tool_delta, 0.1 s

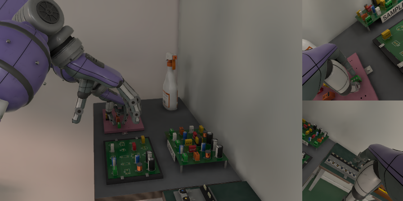R -95 261 576, 0 100 0, 99 0 15, 96, tips 15 -12 123, 21 106 124, 4 106 125, -13 107 122. L -128 510 1072, 3 100 1, -98 3 -18, 8, tips 15 -30 124, 15 -63 126, 6 -43 74, -10 -40 66. Base. Camera 546, 0 37 93, 100 1 0

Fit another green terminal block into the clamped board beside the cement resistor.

R500500500 L500500504500500501494t500496500i500506500m500500500r500500500 B500500500
